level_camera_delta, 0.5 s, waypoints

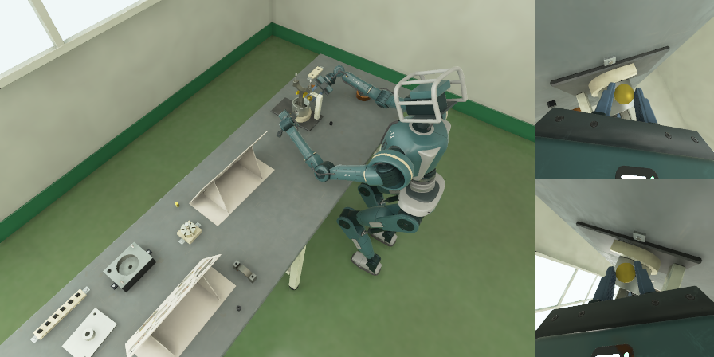R 235 1332 1549, -74 57 -37, 67 55 -50, 33. L 110 1332 1384, 14 56 81, -68 -55 49, 33. Base. Camera 1409, -1 81 59, 100 1 0

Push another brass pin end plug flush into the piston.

R493506498500500500492 L508506514500500500492 B500500500
